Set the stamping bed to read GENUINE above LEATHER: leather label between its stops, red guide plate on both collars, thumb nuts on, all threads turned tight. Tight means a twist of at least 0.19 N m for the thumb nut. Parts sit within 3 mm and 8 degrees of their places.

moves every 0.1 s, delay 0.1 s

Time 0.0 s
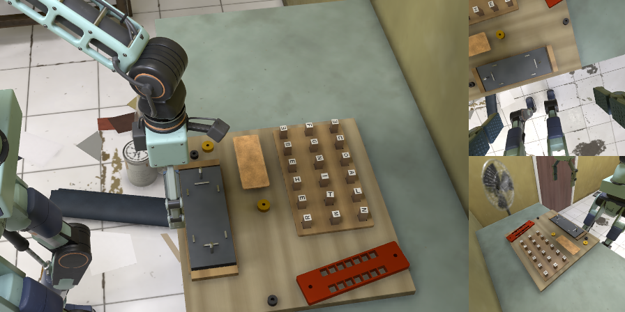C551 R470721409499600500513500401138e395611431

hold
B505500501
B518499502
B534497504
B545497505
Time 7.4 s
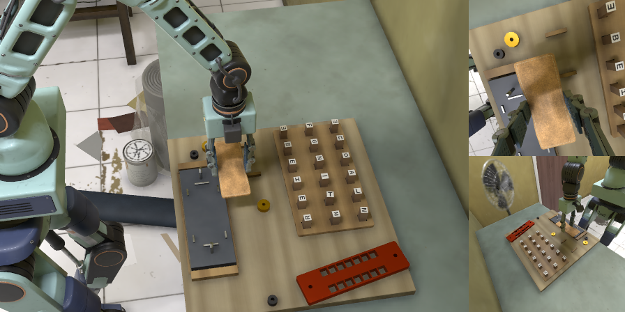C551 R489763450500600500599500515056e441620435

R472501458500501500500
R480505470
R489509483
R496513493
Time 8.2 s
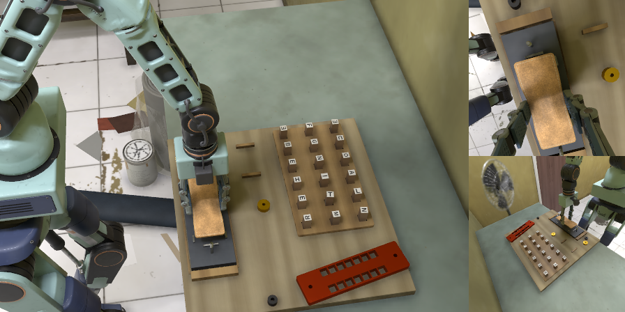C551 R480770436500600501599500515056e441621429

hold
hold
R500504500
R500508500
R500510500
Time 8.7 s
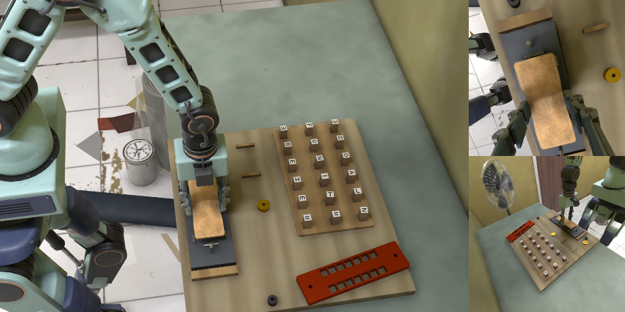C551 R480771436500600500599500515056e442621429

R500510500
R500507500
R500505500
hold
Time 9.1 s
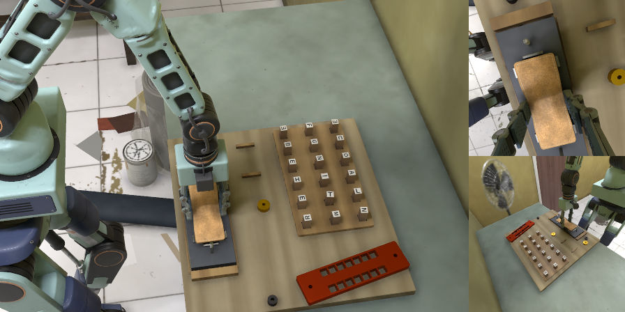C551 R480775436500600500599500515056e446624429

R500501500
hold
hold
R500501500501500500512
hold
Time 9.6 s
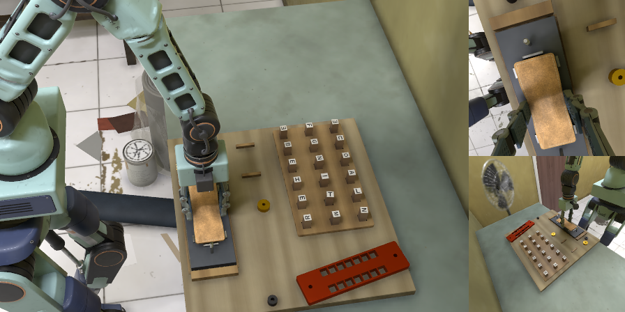C551 R480775436500600501599500515056e446624429

hold
hold
hold
hold
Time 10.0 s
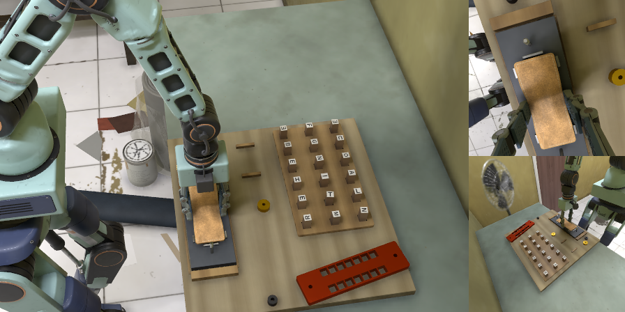C551 R480775436500600501599500515057e446624429

hold
hold
R500498500
R500495500
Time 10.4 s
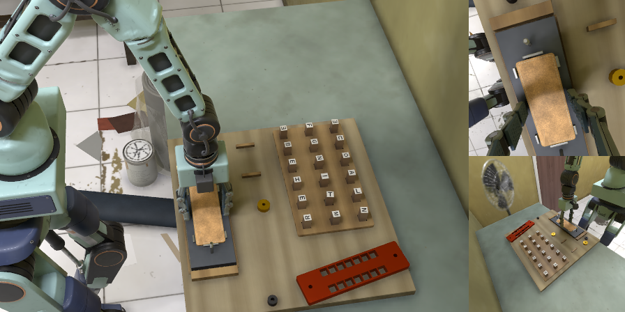C551 R480775436500600501599500515068e446624429

R501487498500500500465
R504476495
R510473486
R519476473
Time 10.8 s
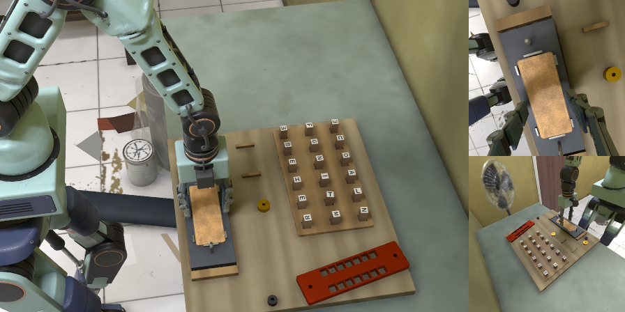C551 R480769435500600501599500515061e441621428

R526485462
R530494455
R532499452
R533501452499500500500
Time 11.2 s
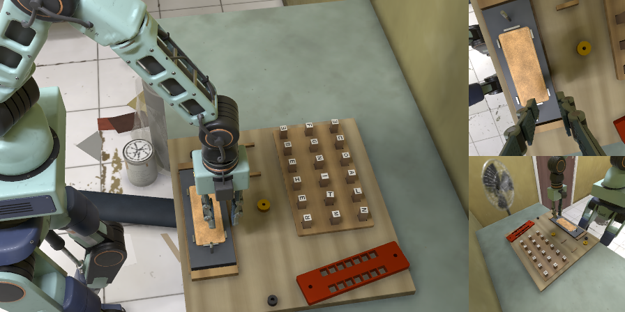C551 R493762417500600502599500515033e440623416

R533505452
R532512453
R528518457
R523522465
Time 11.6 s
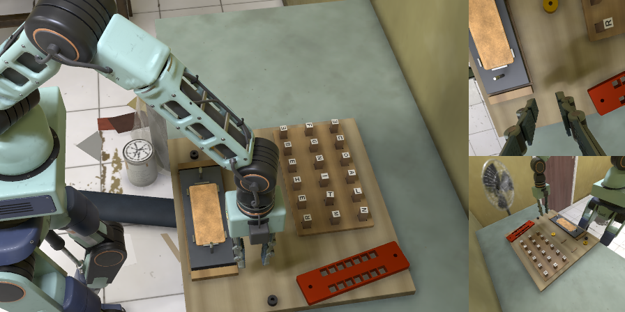C551 R508766397499600501599501515033e449634405

R515519478
R508513489
R503506497
R501502500499500500500
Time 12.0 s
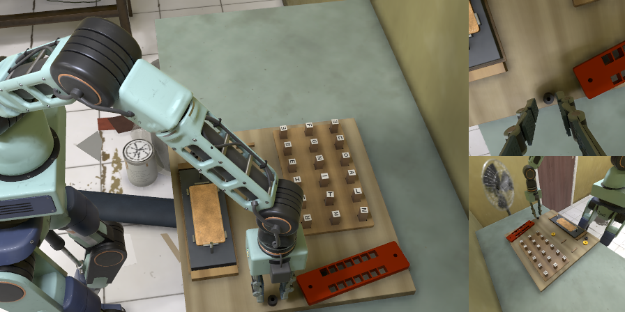C551 R513773388499600501599500515033e453641401

hold
hold
hold
hold
R500503500
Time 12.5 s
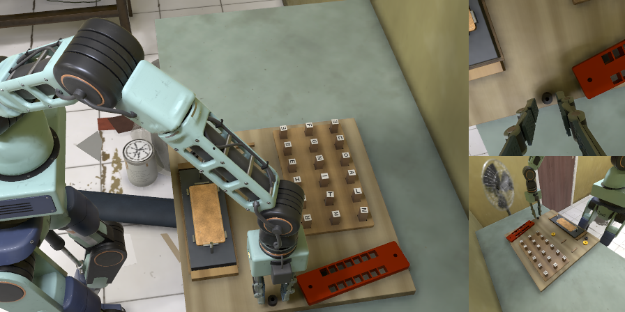C551 R513773388499600501599501515033e453641401

R500506500
R500508500
R500508500
R500506500
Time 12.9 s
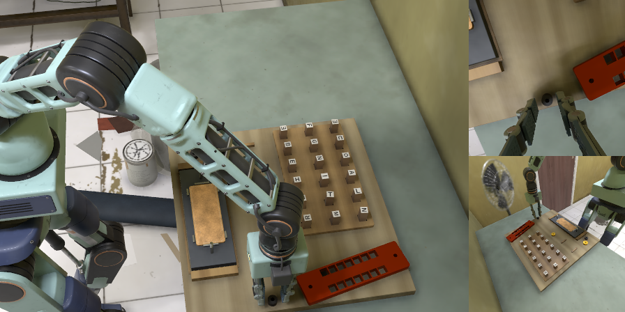C551 R513776388499600501599501515033e454643401

R500504500
hold
hold
R500500500500499500467
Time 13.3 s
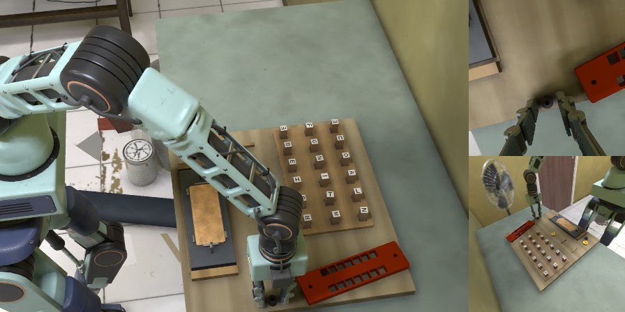C551 R513777388499600501599501515033e455643401

hold
hold
hold
hold
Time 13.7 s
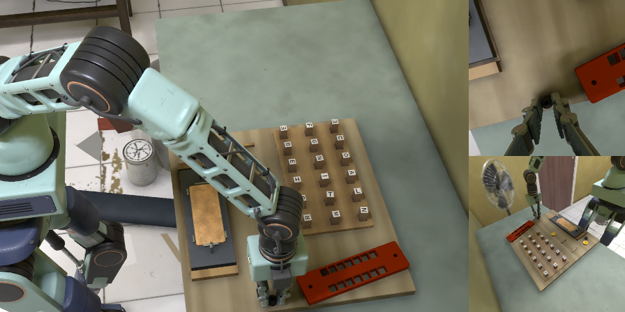C551 R513777388499600501599501515018e455643400

hold
hold
hold
R500496500
R500492501
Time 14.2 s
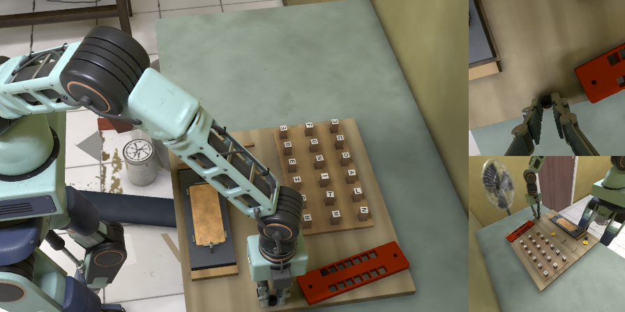C551 R513777388499600501599501515017e455643400

R499482501
R496474503
R488470510
R478473519
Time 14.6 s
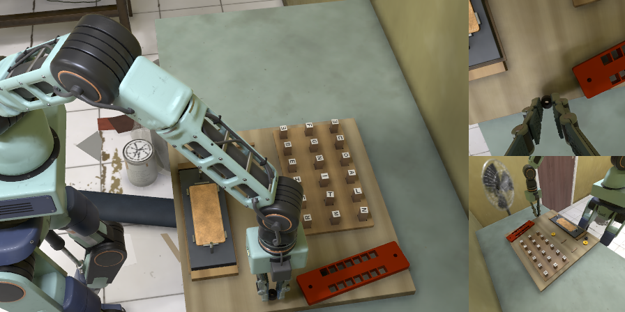C551 R512768389500600500599500515017e449636403

R468481528
R461490534
R459497536
R460499535
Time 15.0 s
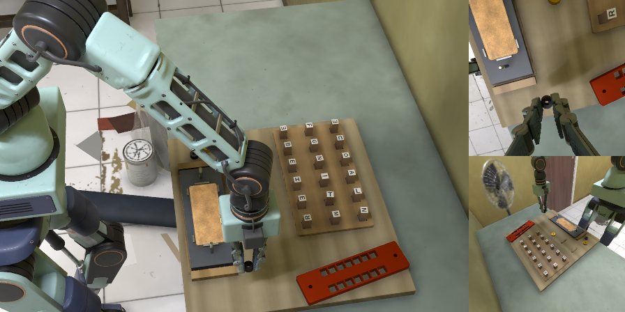C551 R497761402500600500599500515017e439624412

R467500528501501501500
R477500520
R488501511
R495501505
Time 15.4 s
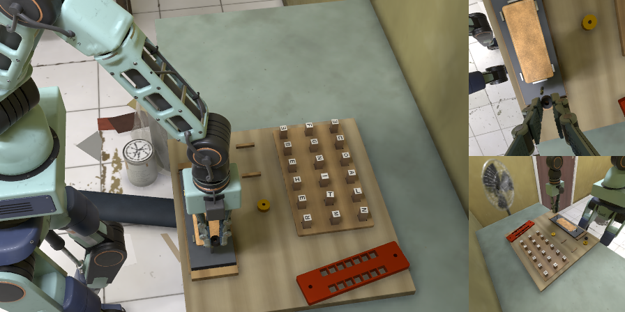C551 R484761413499600500599500515017e434619417

hold
hold
hold
R500504499
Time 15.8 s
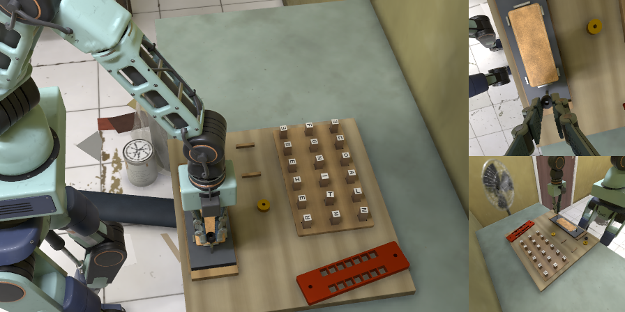C551 R484761413499600501599501515017e434619417

R500509500
R500510500
R500509500
R500509500
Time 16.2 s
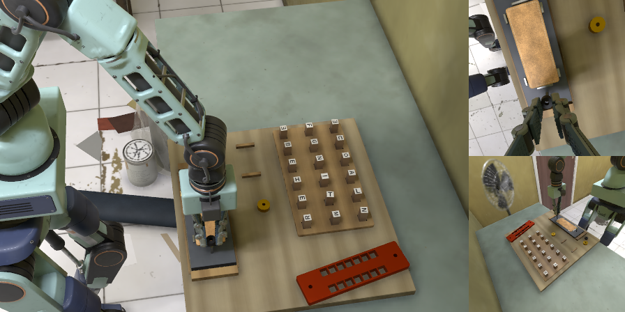C551 R484764413499600501599501514017e436621416

R500510500
R500508500
R500506500
R500503500
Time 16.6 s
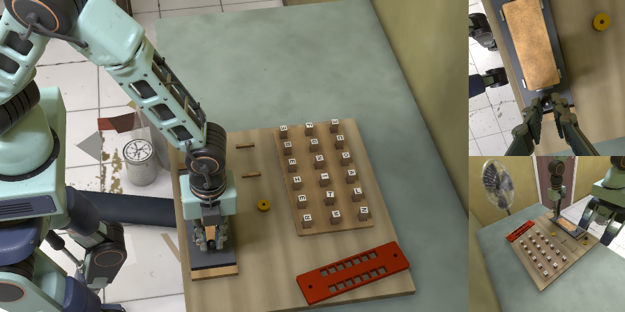C551 R484768413499600501599501515017e439623415

hold
hold
R500504500
R500508500
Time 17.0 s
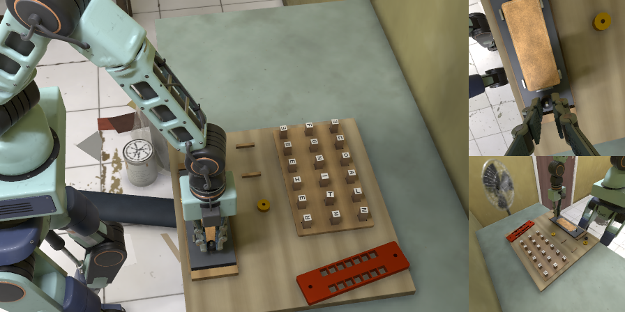C551 R484769413499600501599501515017e439623415

R500510500
R500509500
R500507500
R500505500
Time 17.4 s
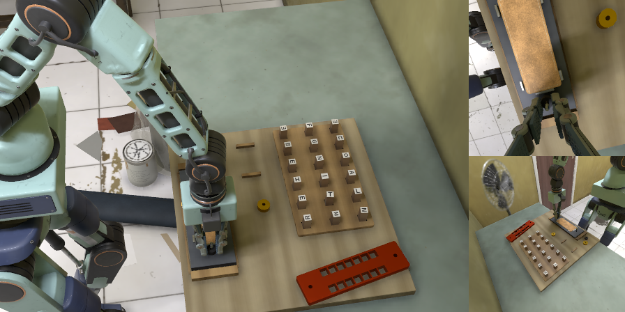C551 R483773413499600501599501515017e442625415

hold
hold
hold
R500500500500500500510
hold
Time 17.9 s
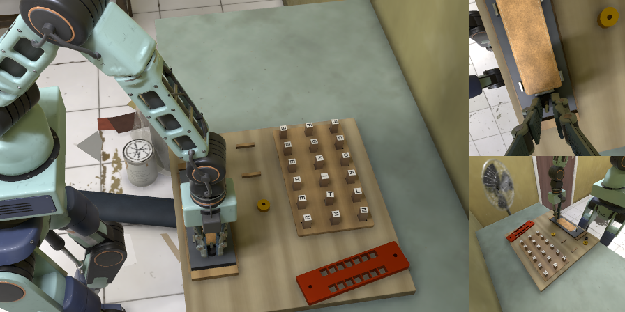C551 R484774413499600501599501515017e443626414

hold
hold
R500498500
R500495500
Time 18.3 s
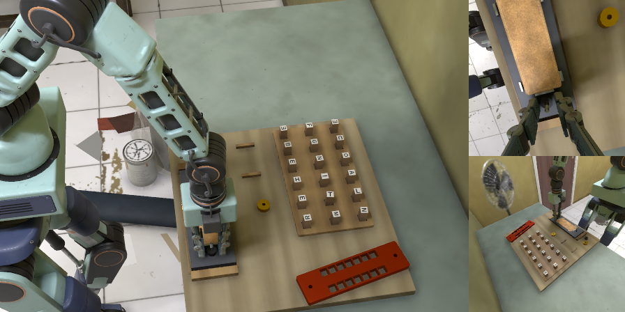C551 R484774413499600501599501515027e443626414

R500487500
R500476500
R499474503500500500506
R498480507500501500500
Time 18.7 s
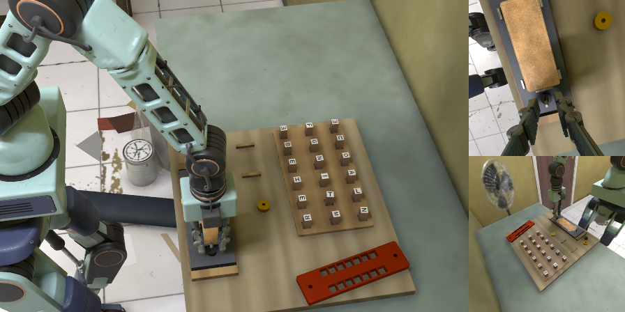C551 R484766413499600501599501515027e436621416

R497488519500503500500
R495495534500505500500
R492499547500507500500
R491500555500508500500
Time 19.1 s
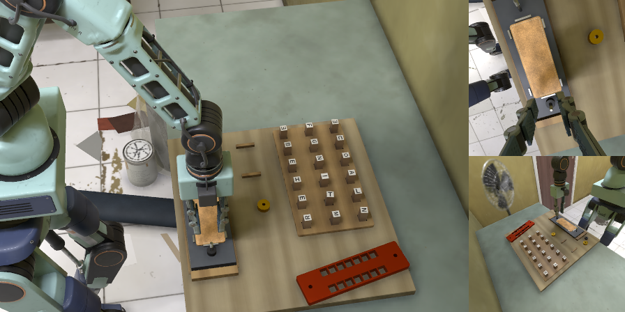C551 R481762424499600500600500509033e434618425

R490500558500509500500
R489501559501509501500
R489500558501509500500
R490500559501509500500
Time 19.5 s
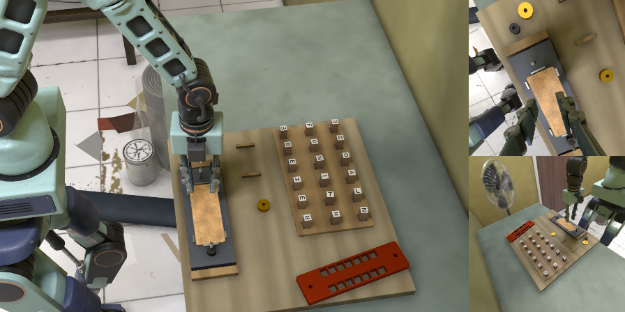C551 R477762449499600500600501495033e434616438

R490500557501509500500
R491501551501508500500
R493504539501506500500
R496511523501504501500
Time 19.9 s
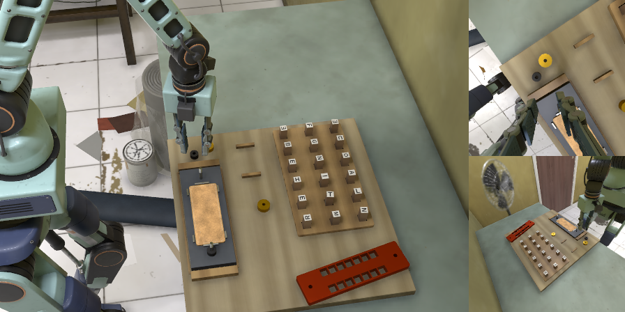C551 R472762473500600499599500483033e435617450

R498518511
R500522503501501500500
R500520500
R500513500
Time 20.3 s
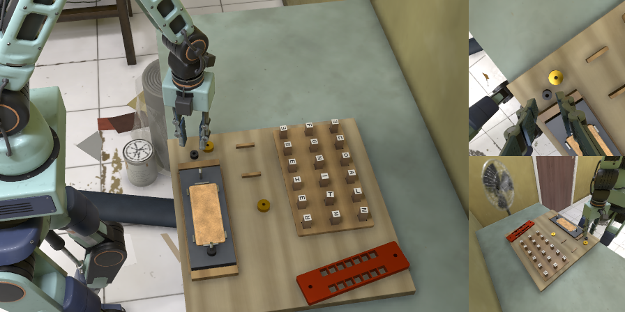C551 R472770477499600500598501480033e442621454

R500507500
hold
hold
hold
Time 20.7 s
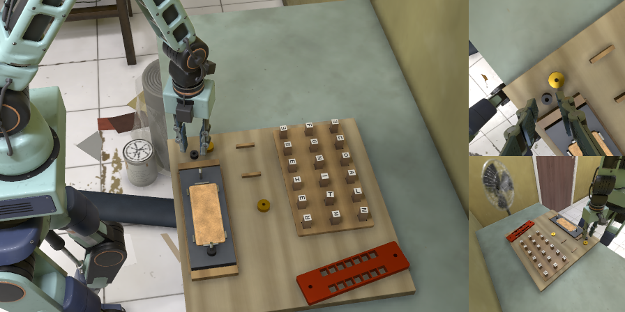C551 R472773477499600500598501480033e443623455

R500503499
R500506499
R500508500
R500508501
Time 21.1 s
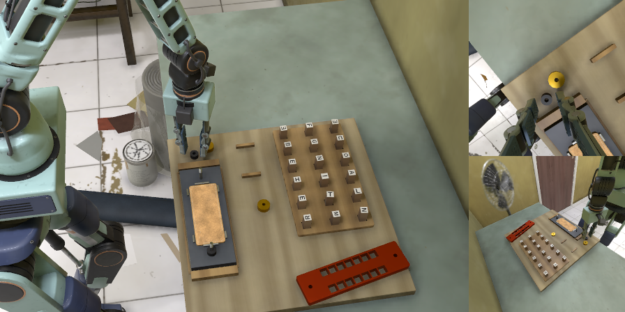C551 R472774477499600500598501480033e444623455

R500506500
R500504499
R500502500
hold
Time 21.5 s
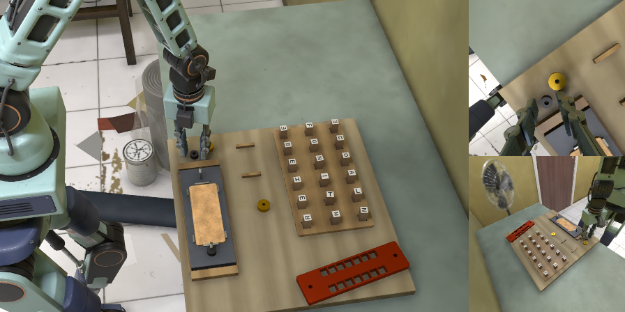C551 R471777477499600500598501480033e446625457

hold
R500500500499500500467
hold
hold
hold
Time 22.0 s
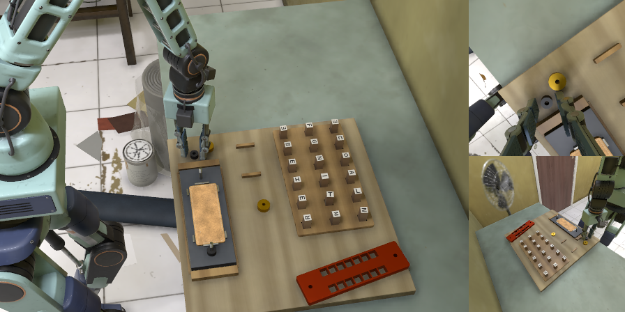C551 R471777477499600499598501480021e446625457

hold
hold
hold
hold
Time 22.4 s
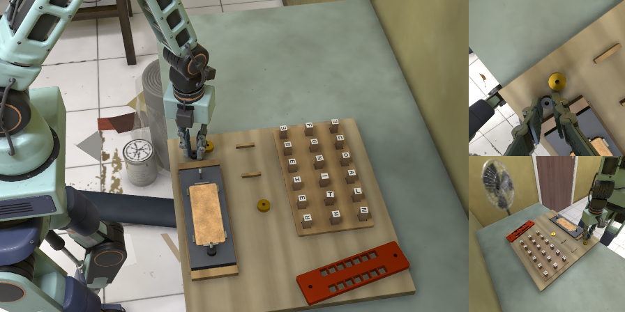C551 R471777477499600499598501480017e446625457

R500496500
R500491500
R500481498500499500500
R501472493500496500500
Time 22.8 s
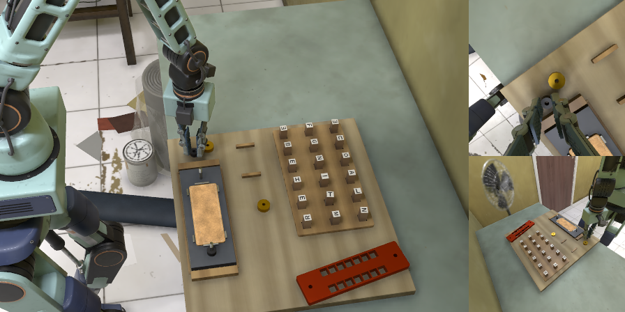C551 R472772477499600499598500480017e443622455

R505470482500490500500
R508473470500484501500
R509483464500480501500
R508492465500480500500
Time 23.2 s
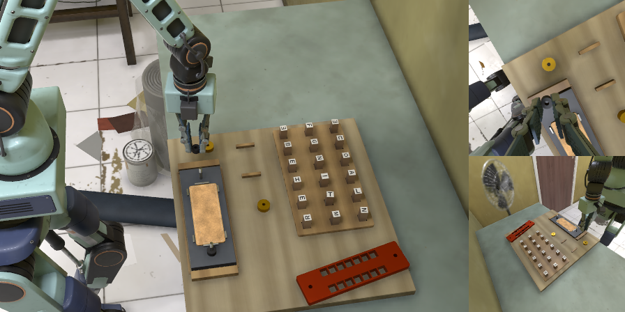C551 R474762467499600500600501498017e436617446

R505499477500487500500
R503500490499494500500
R502500497
hold
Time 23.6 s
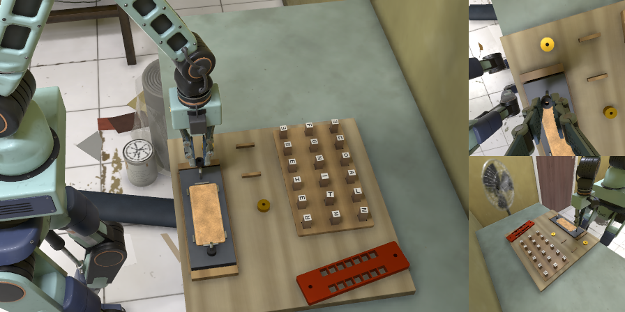C551 R476761459499600499599501515017e435616439

hold
R500505500
R500509500
R500510500
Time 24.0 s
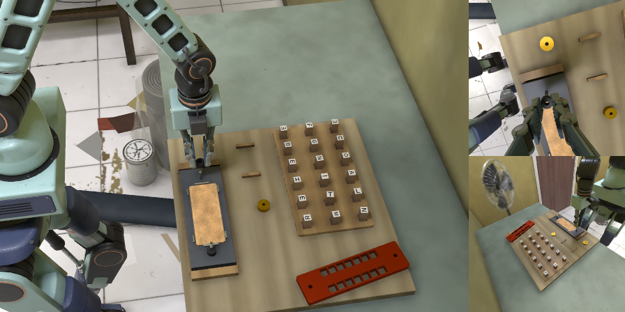C551 R476762459499600499599501515017e435617439

R500509500
R500509500
R499510500
R500508500
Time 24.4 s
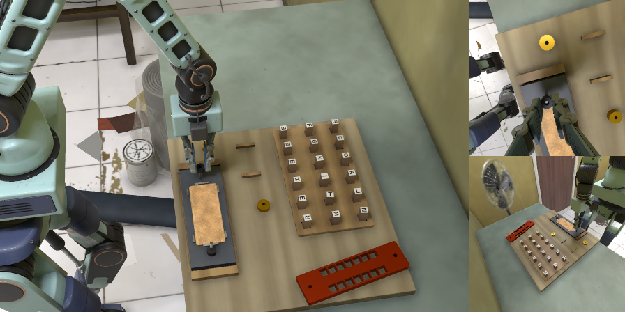C551 R476767459499600499599501515017e440619440

R500505500
R500503500
hold
hold
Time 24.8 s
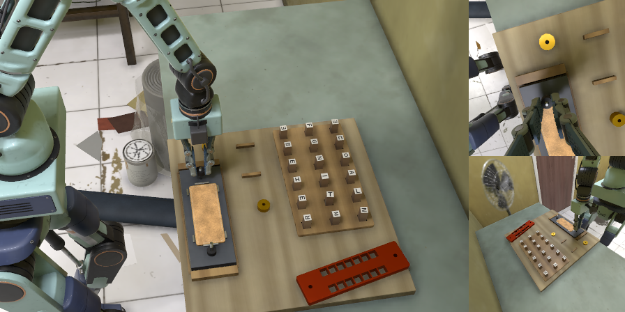C551 R476769459499600499599501515017e442620441

hold
R500504500
R500508500
R500509500
R500509500
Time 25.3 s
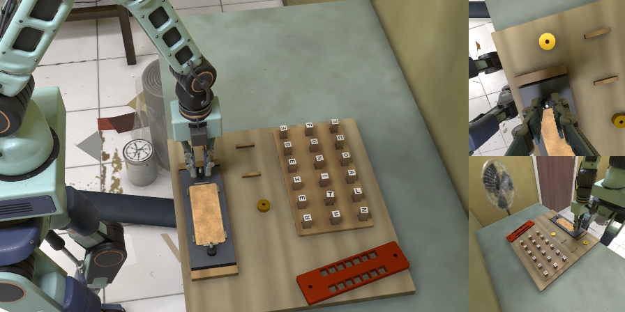C551 R476771459499600499599501515017e444622441

R500508500
R501505500
R500502500
hold
